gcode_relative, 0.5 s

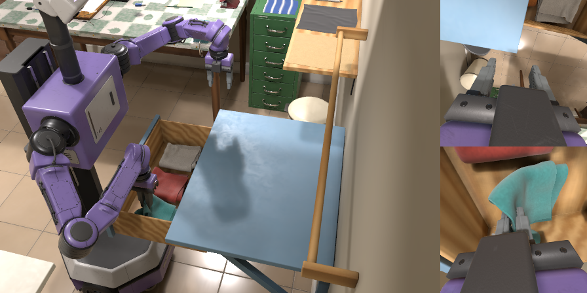R 292 -141 695, 5 -13 -99, 100 -1 5, 13. L 459 288 931, 0 0 -100, -100 2 0, 61. Base. Camera 808 -971 1865, -20 69 -70, 97 25 -3

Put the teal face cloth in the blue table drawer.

T1 G91 G1 X-14.3 Y0.1 Z-10.3 A0.0 B2.2 C0.0 S8.8
